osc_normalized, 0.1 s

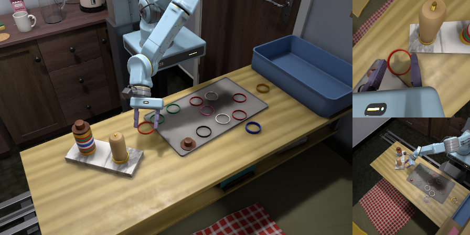R 579 -342 105, 60 -45 -66, -60 -80 0, 54. Base. Camera 1245 -585 775, -64 37 -68, 51 86 -2

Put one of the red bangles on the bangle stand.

[0.016, -0.117, 0.070, 0.001, -0.006, 0.022, -0.40, 0.000, 0.000, 0.000]
